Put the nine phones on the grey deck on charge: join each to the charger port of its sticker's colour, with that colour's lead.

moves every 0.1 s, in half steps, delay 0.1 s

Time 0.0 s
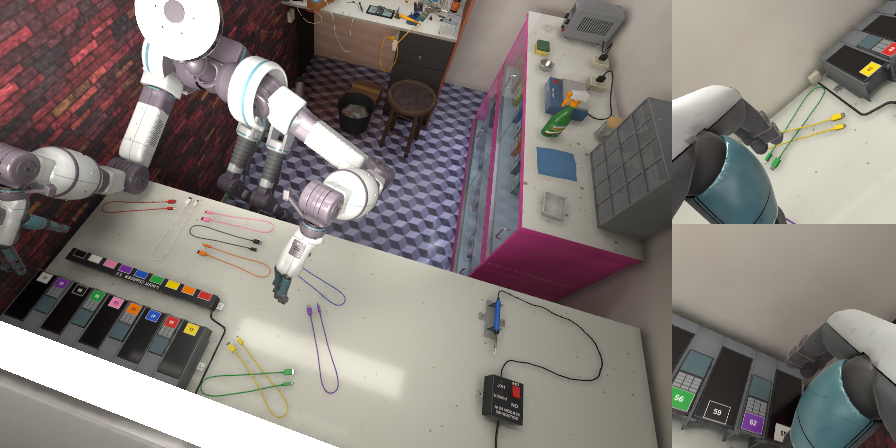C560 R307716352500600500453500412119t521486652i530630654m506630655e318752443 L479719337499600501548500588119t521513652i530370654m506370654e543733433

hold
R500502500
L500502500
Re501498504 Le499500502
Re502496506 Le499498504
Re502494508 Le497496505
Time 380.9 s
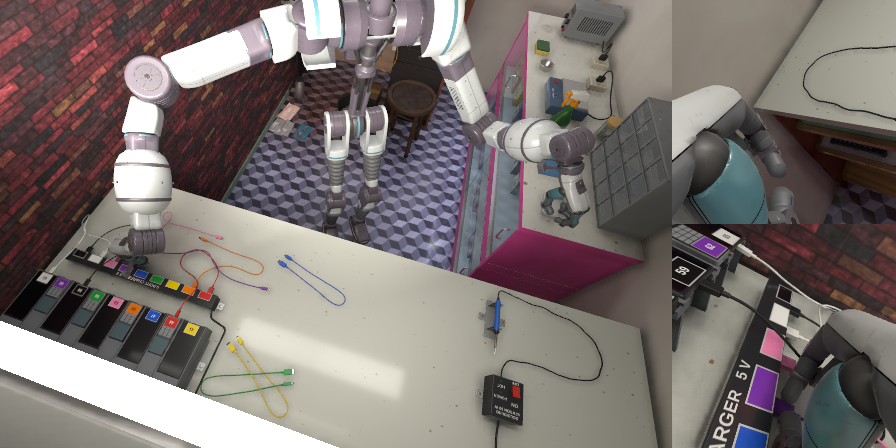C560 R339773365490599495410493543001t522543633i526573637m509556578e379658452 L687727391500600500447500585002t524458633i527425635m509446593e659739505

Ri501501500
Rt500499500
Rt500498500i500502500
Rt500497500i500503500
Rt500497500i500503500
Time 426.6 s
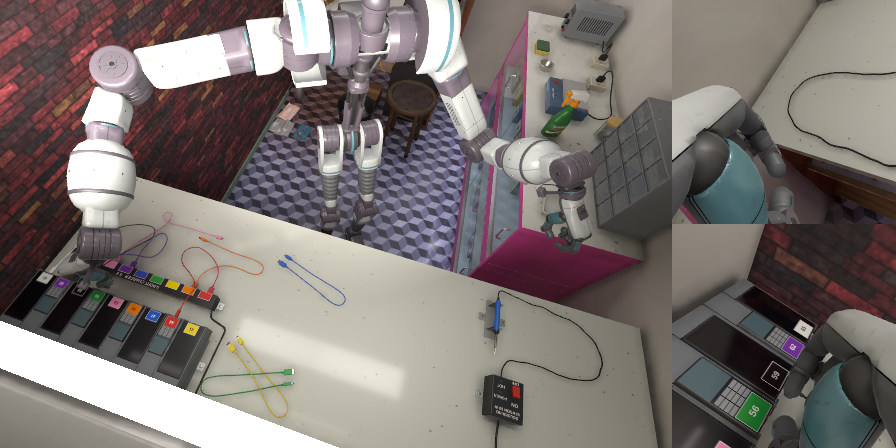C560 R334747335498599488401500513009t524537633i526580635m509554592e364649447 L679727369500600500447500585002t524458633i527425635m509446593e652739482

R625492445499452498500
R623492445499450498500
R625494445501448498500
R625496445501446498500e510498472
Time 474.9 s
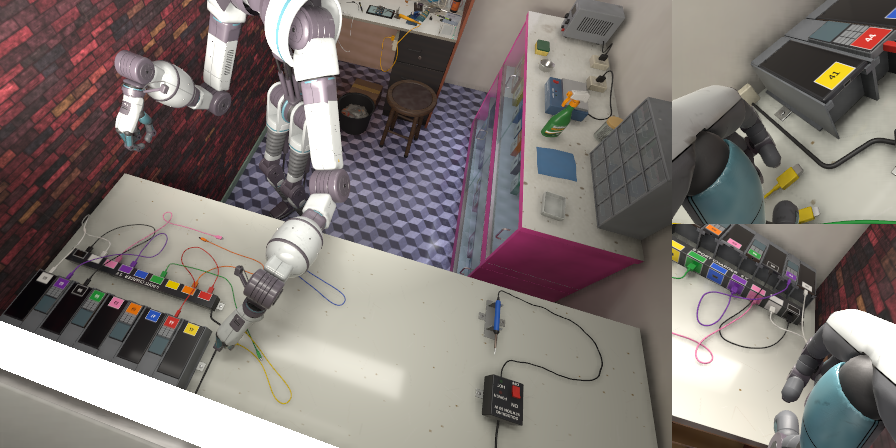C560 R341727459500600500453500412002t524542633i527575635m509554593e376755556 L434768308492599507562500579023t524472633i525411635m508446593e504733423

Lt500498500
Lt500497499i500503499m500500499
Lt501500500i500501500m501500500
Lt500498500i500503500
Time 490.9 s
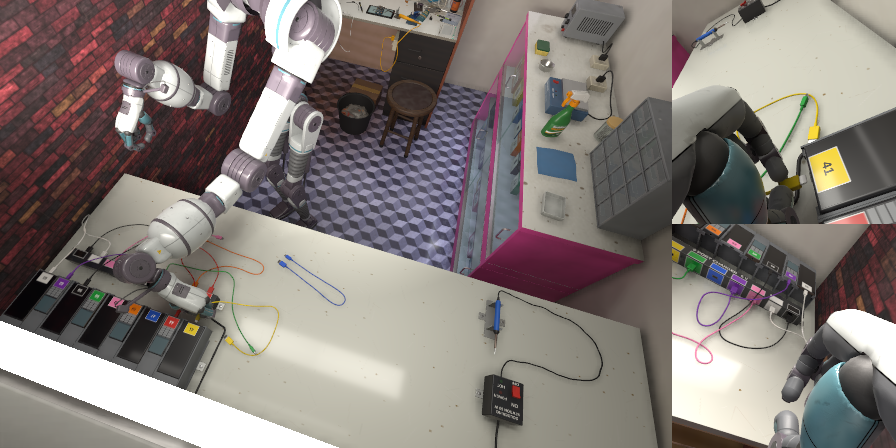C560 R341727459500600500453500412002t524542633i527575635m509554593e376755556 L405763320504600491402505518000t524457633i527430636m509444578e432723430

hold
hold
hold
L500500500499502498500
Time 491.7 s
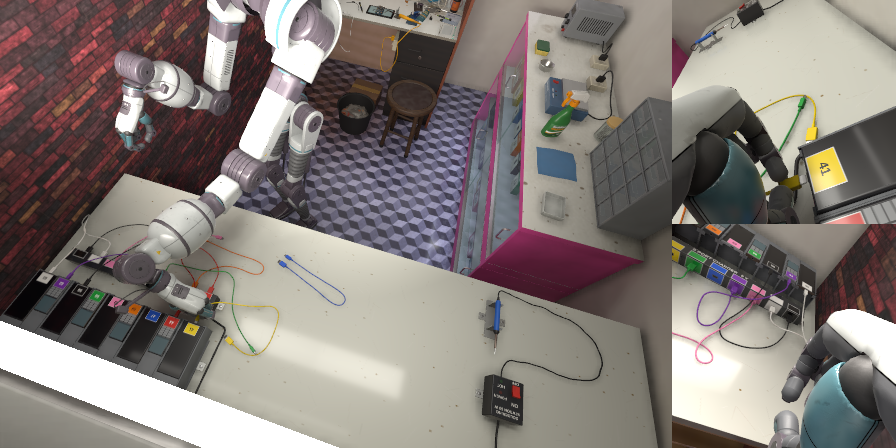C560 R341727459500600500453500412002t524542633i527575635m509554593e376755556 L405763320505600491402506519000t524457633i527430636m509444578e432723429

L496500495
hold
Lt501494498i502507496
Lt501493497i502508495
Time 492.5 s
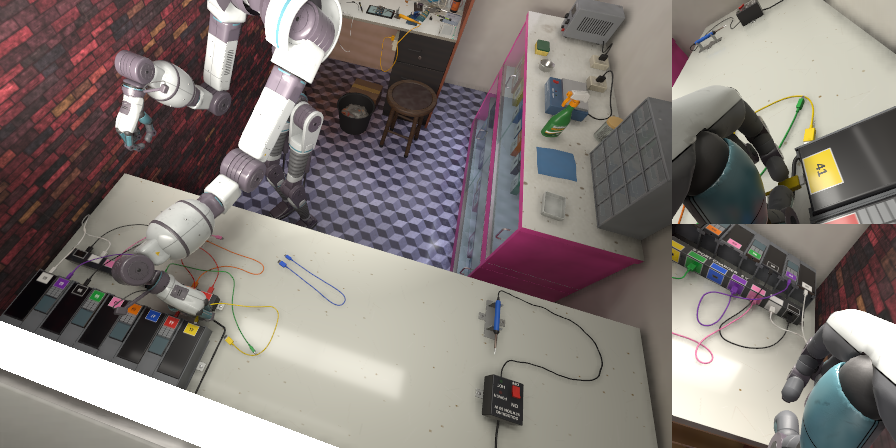C560 R341727459500600500453500412002t524542633i527575635m509554593e376755556 L404763319504599491402506519000t524457633i528430636m509444578e432722429

L498502492
L498502492
L498502492t504485492
hold
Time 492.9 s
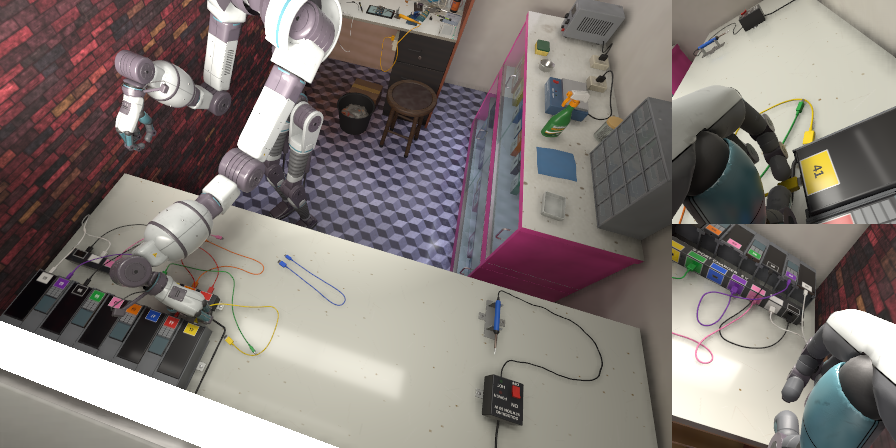C560 R341727460500600500453500412002t524542633i527575635m509554593e376755556 L404763318507599491402509519000t522456633i531431636m509444578e431720427

hold
hold
L499502498t505486493
L501500502t504489495i499512493
Lt501496498i499504498
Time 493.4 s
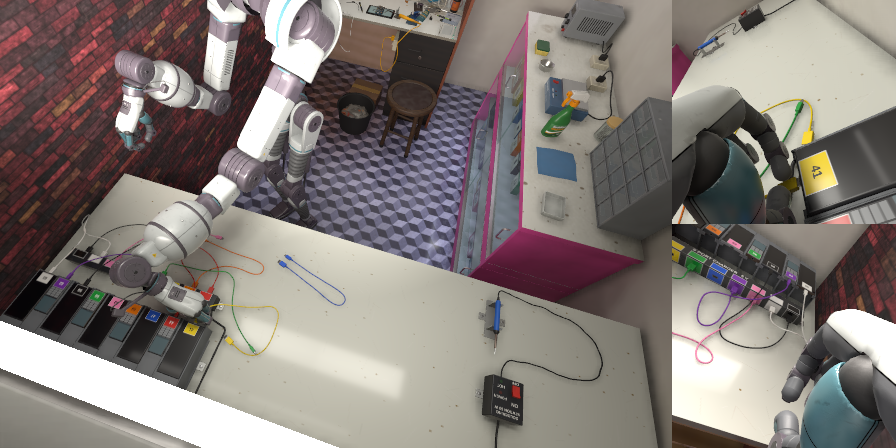C560 R341727460500600500453500412002t524542633i527575635m509554593e376755556 L404763318507599491402509519000t522456633i531431636m509444578e431720427

Lt500501500i500499500
hold
Li501499500
Lt500502500i501498500m500500501
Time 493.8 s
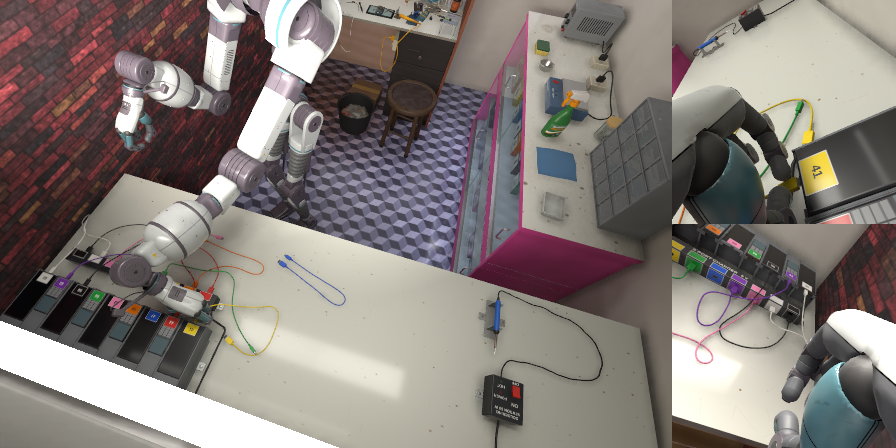C560 R341727459500600500453500412002t524542633i527575635m509554593e376755556 L404763318507599491402509519000t522457633i531430636m509444578e431721428

Lt501504500i498494500m500501506
Lt502502500i497495500m500500507
Lm500500507
Lt501499500i498499499m500500507
L501502502501500502500i498500499m500501506
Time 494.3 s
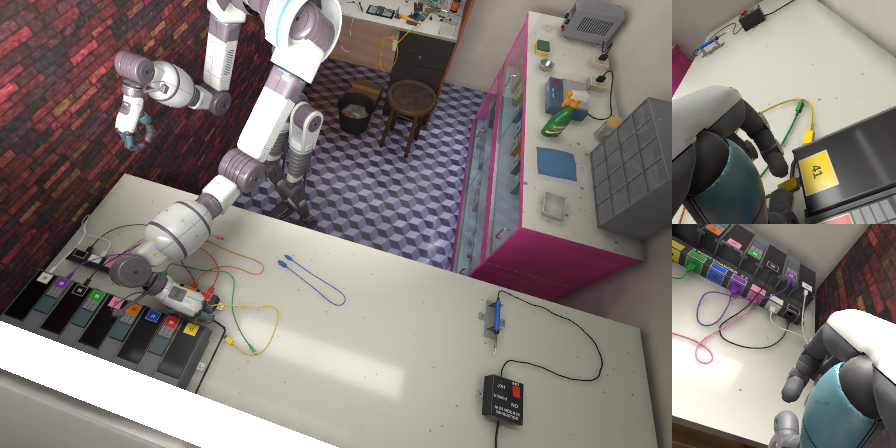C560 R341727459500600500453500412002t524542633i527575635m509554593e376755556 L404763318507599491402509519004t524459633i529425636m509444586e431721428

L505502509499502511500m500501505
L507504517497502518500
L509512522498502513500
L506514521
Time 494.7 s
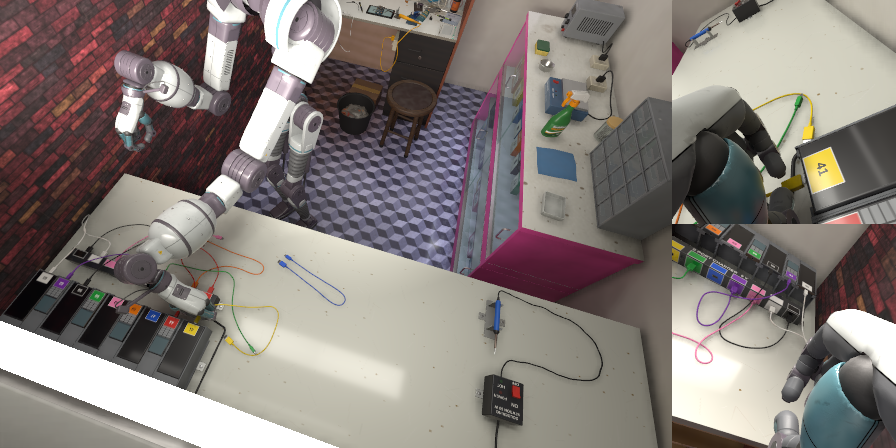C560 R341727459500600500453500412002t524542633i527575635m509554593e376756556 L404763320500600490402502520003t524459633i527425635m509445592e433725431

L504512511501500502500
hold
hold
L500500500t500498500i500502500
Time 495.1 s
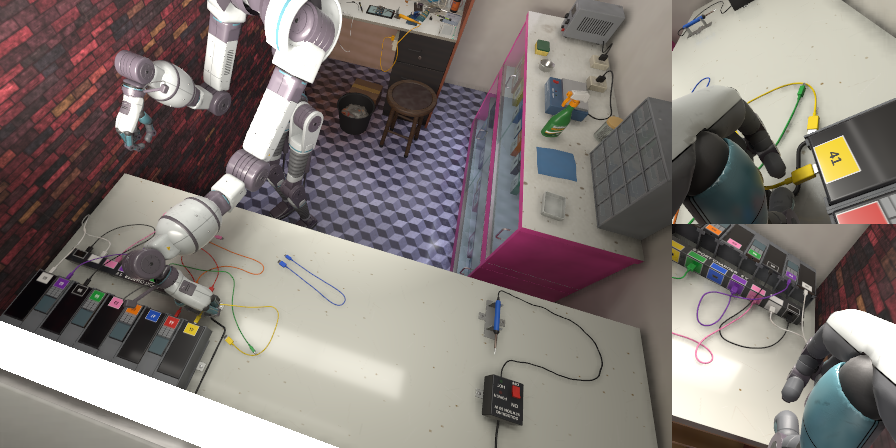C560 R341727459500600500453500412002t524542633i527575635m509554593e376755556 L405765323497599490402499520003t524459633i527425635m509446593e434729434

Lt500495500i501505500
hold
Lt500496500i501505500
Lt500496500i500505500
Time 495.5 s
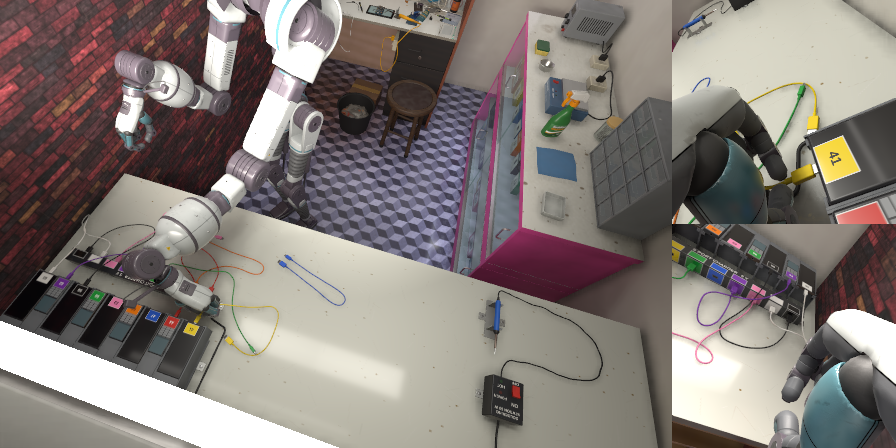C560 R341727459500600500453500412002t524542633i527575635m509554593e376755556 L405765323497599490402499520000t524455633i527429635m509446593e434728434

Li500505500
L500498500t500496500i500505500
L500494500t500495499i501505499
L500488500t500494499i500501499
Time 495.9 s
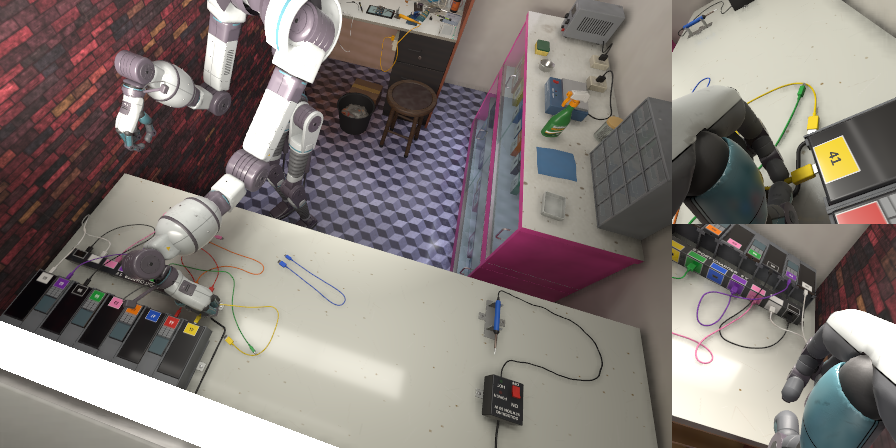C560 R341727459500600500453500412002t524542633i527575635m509554593e376755556 L405765323497599490402499520000t524452634i527433636m509445593e434728434

L499492496t501494496i501506496m500500499
L496500493t501489493i502511493m500501496
L495504491t502486491i503515491
L497502490m500500496
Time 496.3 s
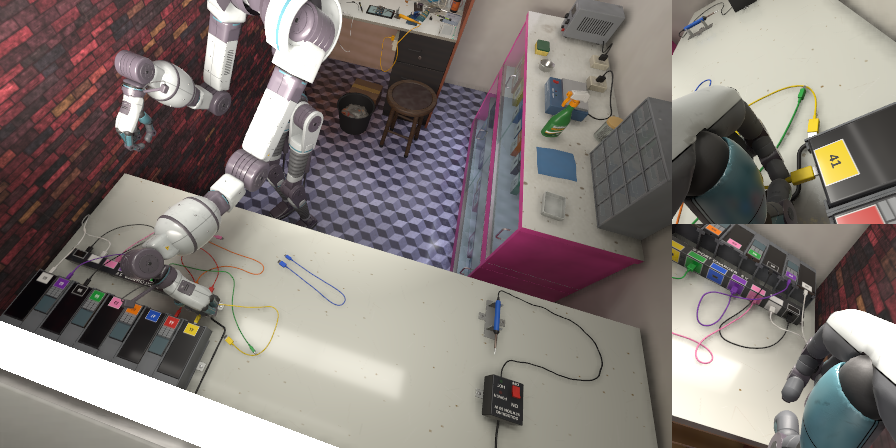C560 R341727460500600500453500412002t524542633i527575635m509554593e376756556 L405764323497599490402499520000t524449633i528435635m509446590e433727433

L498500488m500500496
L498502486m500500496
L495502485m500500496
L496502487m500500496
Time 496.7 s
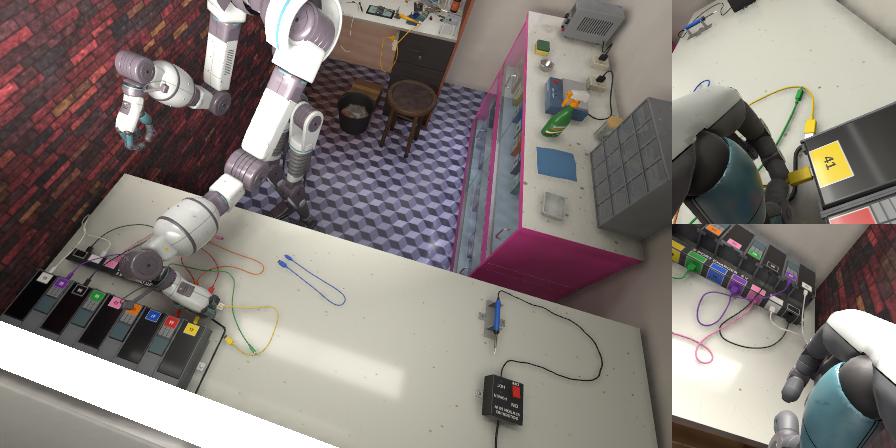C560 R341727460500600500453500412002t524542633i527575635m509554593e376755556 L405764321497599490402499520000t523449633i529435635m509446586e433726432

Lm500500496
Lt504488493m500500497
Lm500499497
hold
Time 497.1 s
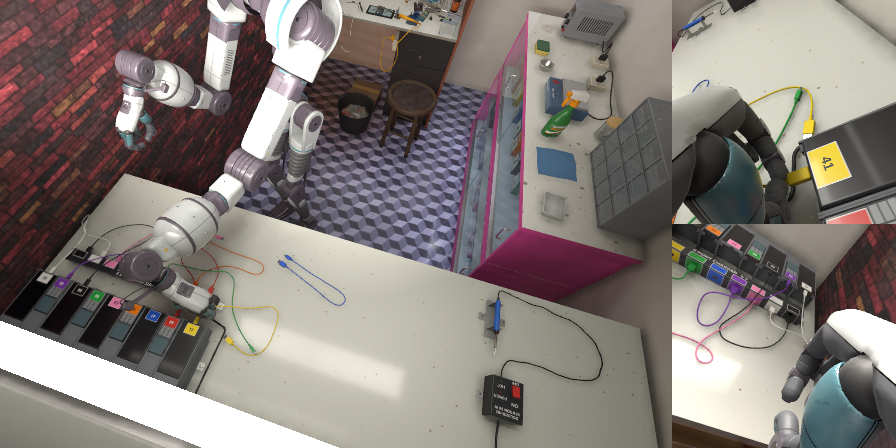C560 R342727460500600500453500412002t524542633i527575635m509554593e376755556 L405764321497599490402499520000t522449633i529435635m509445579e433726432

Lm500499499
L499500496
L501502502m500499500
L501502502t503493495i501507495m500500503
L500502500t502504499i499496499m500502508
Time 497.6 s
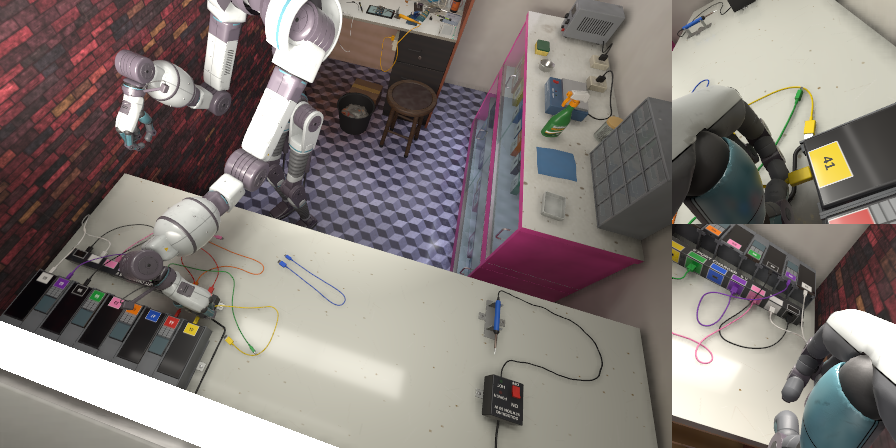C560 R341727459500600500453500412002t524542633i527575635m509554593e376755556 L405764321497599490402499520000t522449633i529436635m509445579e433727433

Lt502511501i498488500m500500510
Lt502512502i498487502m500500508
Lt502509501i498490501m500500507
Lt500503500i499497501
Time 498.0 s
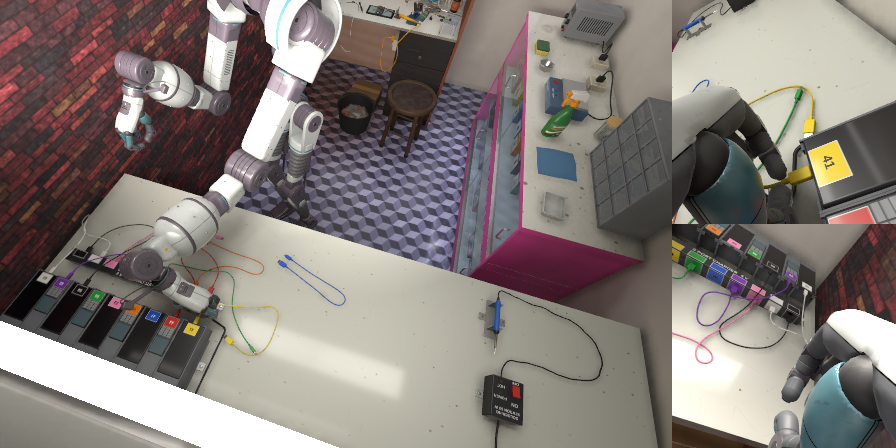C560 R341727459500600500453500412002t524542633i527575635m509554593e376755556 L405764321497599490402499520002t524458633i527425635m509445589e433727433

hold
L500496500t500499500i500502500
L504476499
L510454497500504500500
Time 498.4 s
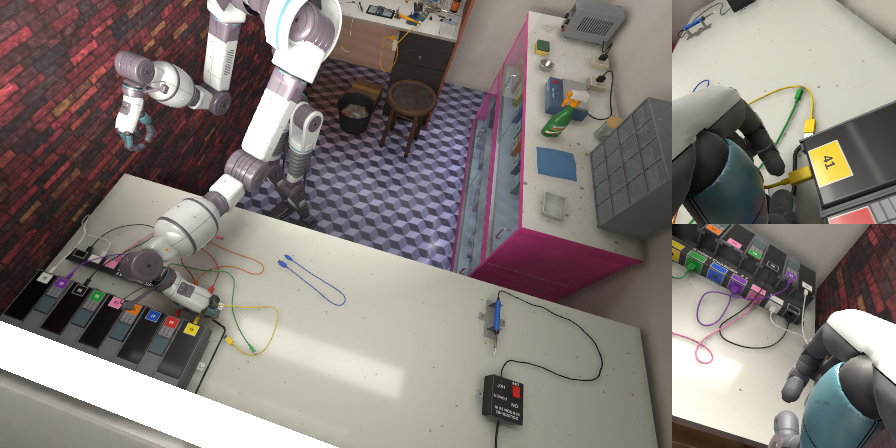C560 R341727459500600500453500412002t524542633i527575635m509554593e376755556 L405764321497599490402499520006t524461633i526422636m509446593e433727433

L517448488500518500500
L527454479500536500500t500502500i500498500
L541460469500558500500t500503500i500497500
L550462458500580500500e596542494
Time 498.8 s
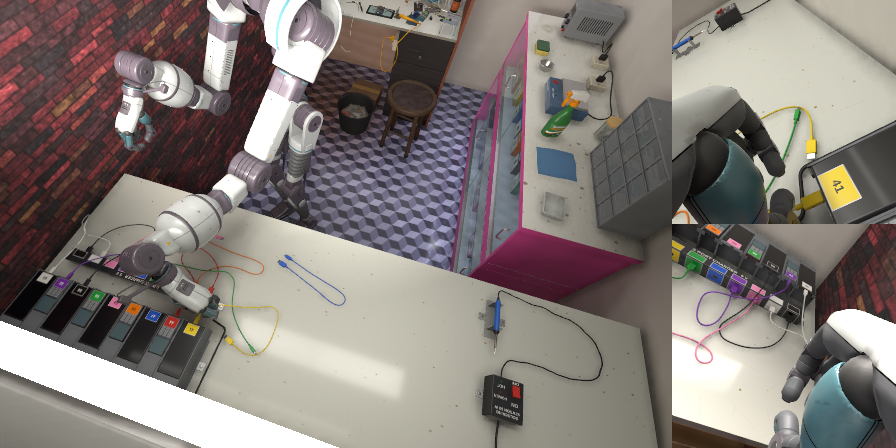C560 R341727459500600500453500412002t524542633i527575635m509554593e376755556 L408755319496599491406500533006t524461633i526423635m509446593e437729432

L555474454500594500500e616542490
L554484452500600500500e626534487
L551504455501604502500
L548520458501604502500
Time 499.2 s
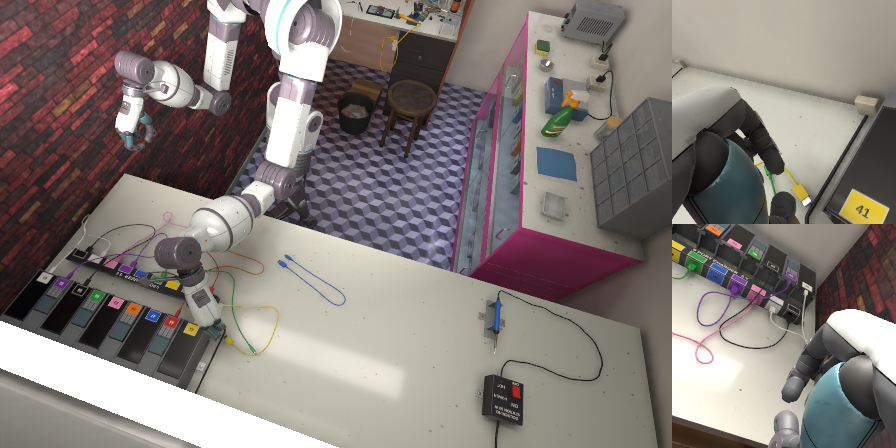C560 R342727459500600500453500412002t524542633i527575635m509554593e376756556 L420749309492600496454500589010t524463633i526420636m509446593e467737428

L543542462501604504500
L538556466499600504500
L532562469499586504500
L529558472501570504500
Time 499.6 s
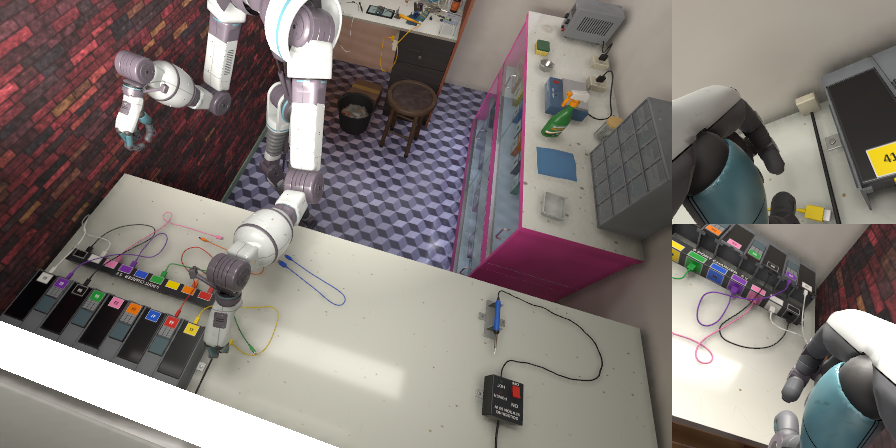C560 R341727459500600500453500412002t524542633i527575635m509554593e376756556 L428757302492600503519499598010t524463633i526420636m509446593e485736424

L523548478502546506500
L518538484500524506500
L510524493501510502500
hold
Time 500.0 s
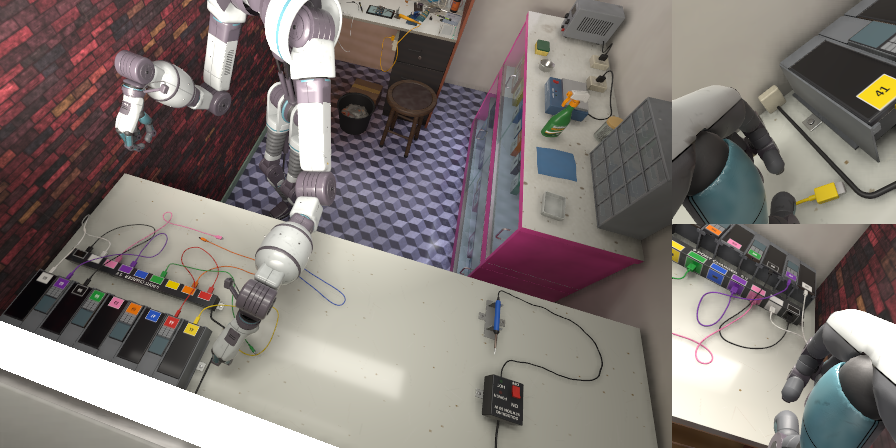C560 R341727459500600500453500412002t524542633i527575635m509554593e376756556 L433767298492600506554499584010t524463633i526420636m509446593e493731419

hold
hold
hold
hold
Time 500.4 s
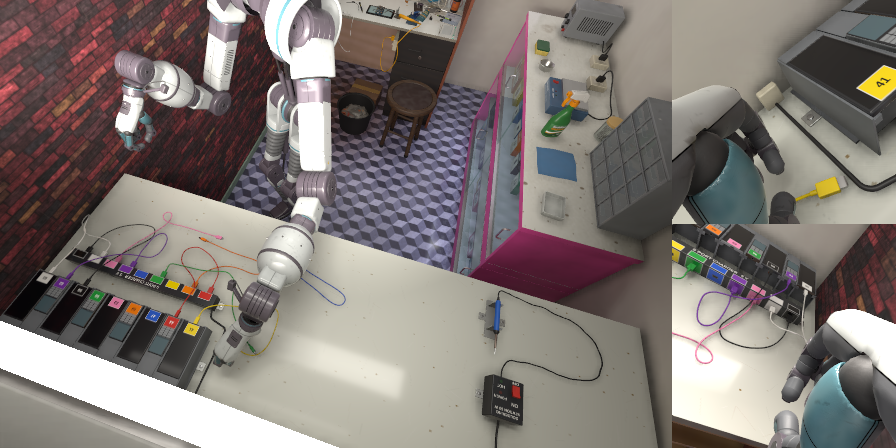C560 R341727459500600500453500412002t524542633i527575635m509554593e376756556 L433768297492599506555499584010t524463633i526420636m509446593e493730419

L492510507
L481520514
L476530518500502500500
L477532513
L485534511
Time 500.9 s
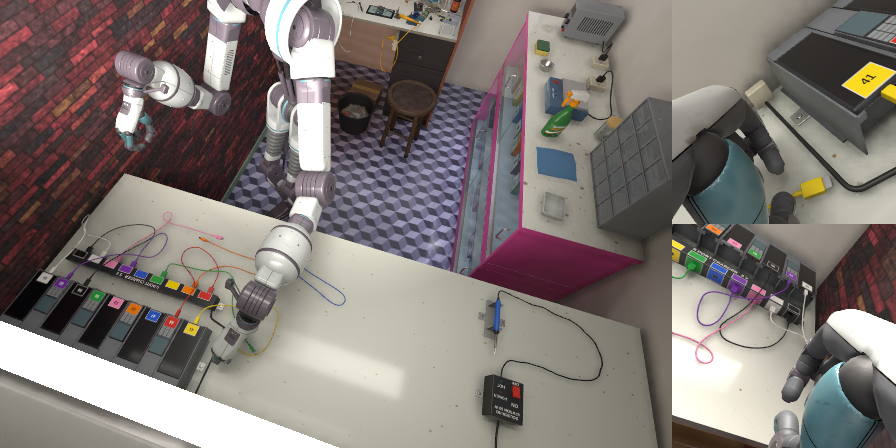C560 R341727459500600500453500412002t524542633i527575635m509554593e376756556 L430772300492599506555499583010t524463633i526420636m509446593e492732420

L490530507
L495522504
L498514501
L500510500
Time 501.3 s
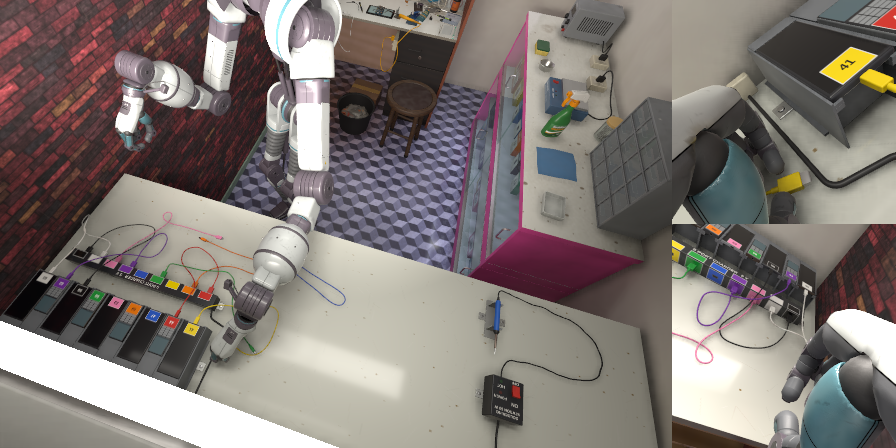C560 R341727459500600500453500412002t524542633i527575635m509554593e376756556 L427778301492599506555499583009t524463633i526421635m509446593e490734422

L500510500500500500500
hold
Li499499501
Lt500497501i500501501
Lt500494501i500504501
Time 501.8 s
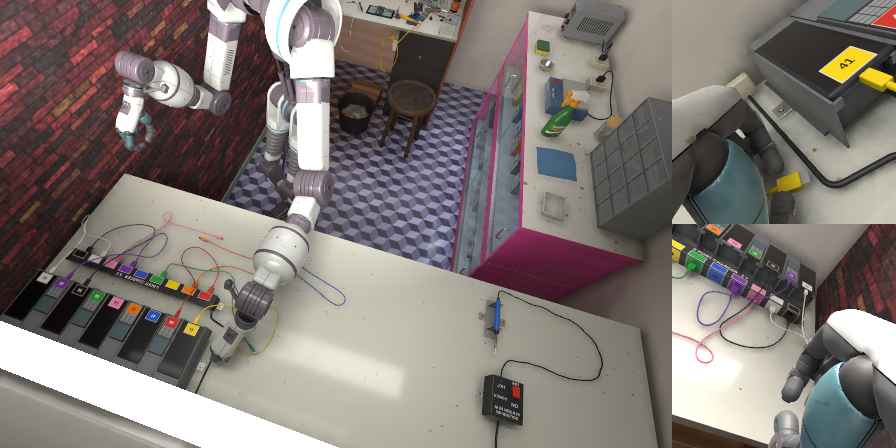C560 R341727460500600500453500412002t524542633i527575635m509554593e376756556 L427778301492599506555500583009t524463633i526421635m509446593e490734422

Lt500495501
Lt500497500i500505500
L501508502t500498500i501505500
Lt500501499i500501499m500500499
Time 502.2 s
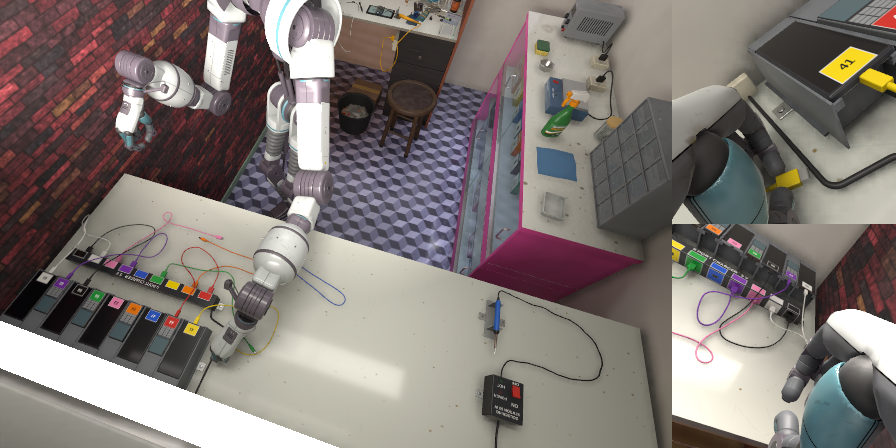C560 R341727460500600500453500412002t524542633i527575635m509554593e376756556 L427778301492599506555500583002t524458633i527425635m509446593e490734422

Lt501496498i501506498m500500497
Lt501491496i502510496m500501496
Lt501490496i502511496m500501496
Lt501490496m500500496
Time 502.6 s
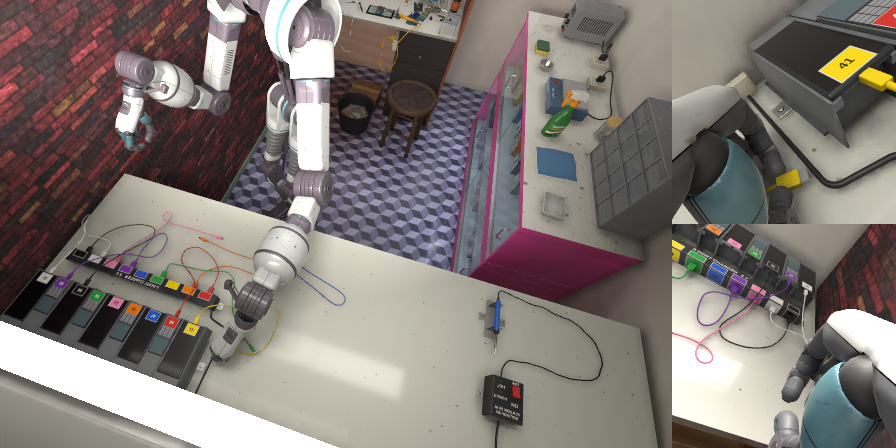C560 R341727459500600500453500412002t524542633i527575635m509554593e376756556 L427778301492599506555500583001t524458632i527426634m509446591e490734422

L501502502m500500496
L501498502i502511495m500500496
L500490500t501490496m500500496
L500470500t501491497i501509496m500500496
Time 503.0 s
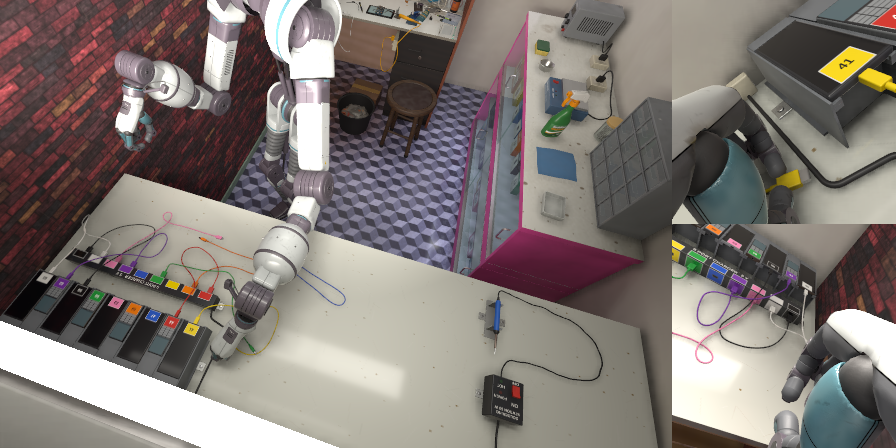C560 R341727459500600500453500412002t524542633i527575635m509554593e376756556 L427778301492599506555499583001t524457632i527427635m509446585e491734423

L500454500t501495498i501506497m500500496
L500466500t501496499i501505498
Lm500499498
L500502500t500496498
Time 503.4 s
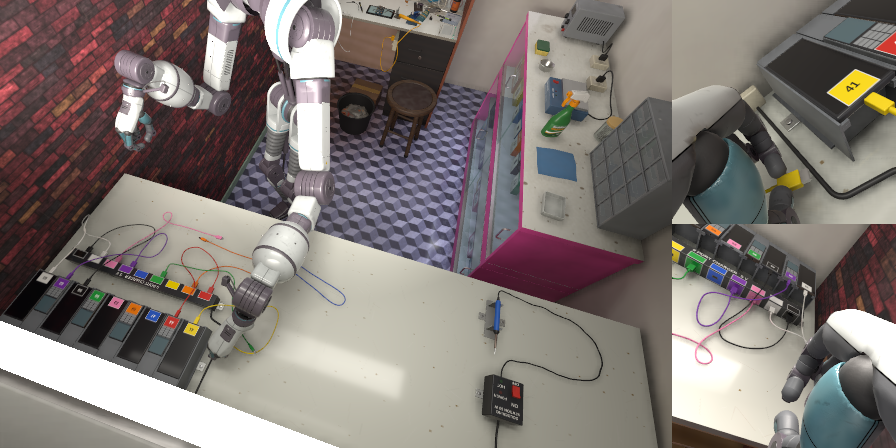C560 R341727459500600500453500412002t524542633i527575635m509554593e376755555 L427771301492599506555500583001t524458633i527427635m509446581e491733421

Lm500498499
hold
hold
hold
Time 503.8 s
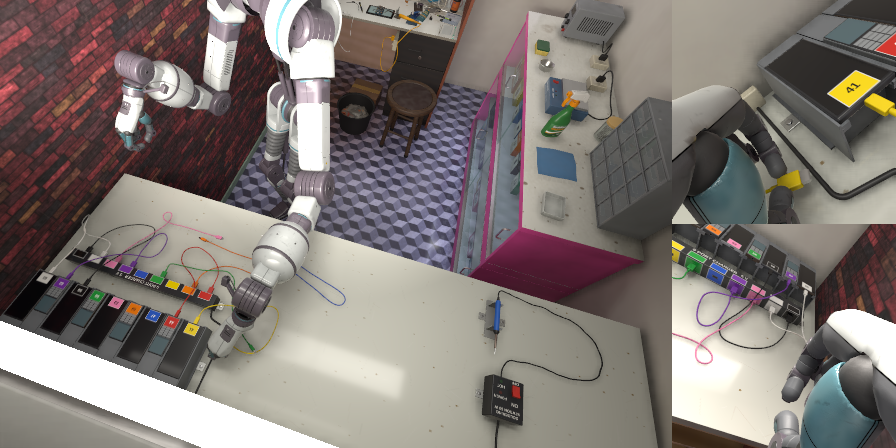C560 R341727459500600500453500412002t524542633i527575635m509554593e376755555 L427771301492599506555499583002t524458633i527427635m509444579e491733421

L506476500
L512450498
L520420502
L524404509
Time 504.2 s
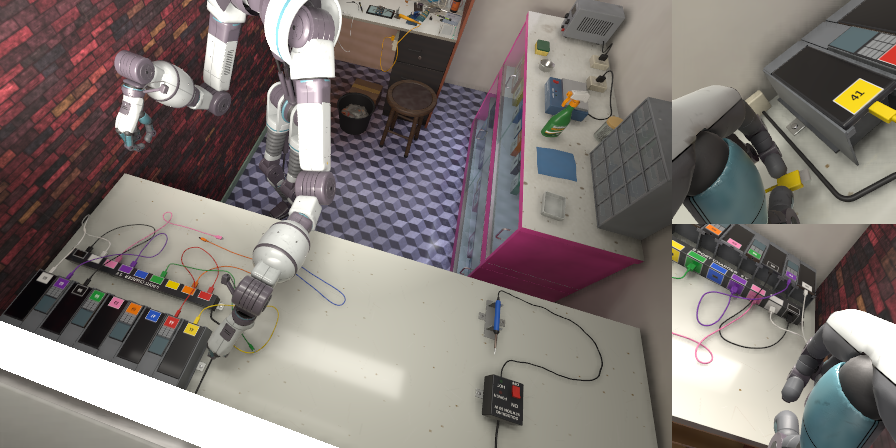C560 R341727459500600500453500412002t524542633i527575635m509554593e376755555 L429766301492599506555500583002t524458633i527427635m509444579e492732420

L526392517t501494498i501507497e519486488
L527392527t501492497i501508496e518490490
L524394539502494499500t501491497i501509496
L521400548502488499500t501490496i501510495
